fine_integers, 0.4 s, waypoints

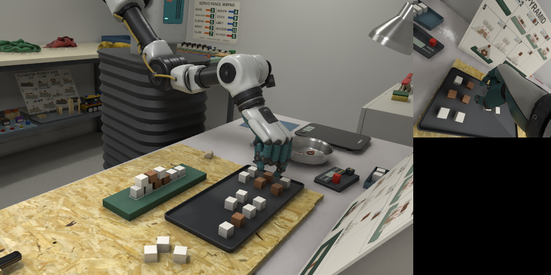R 676 -205 78, -1 0 -100, 100 2 -1, 15, tips 15 26 125, 15 68 126, 7 44 74, -10 40 66, -21 39 59. Base. Camera 1059 -803 399, -65 67 -35, 70 71 6
67649,-20524,7840,-22000,-22338,168,1481,1469,2593,12459,1545,6755,12580,652,4392,7414,-977,4009,6581,-2146,3926,5938,0,0,0

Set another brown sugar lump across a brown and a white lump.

69248,-18724,5724,-22198,-22273,59,1412,1484,2660,12412,1536,6731,12578,632,4350,7377,-978,4013,6596,-2129,3925,5940,-1,-8,-2
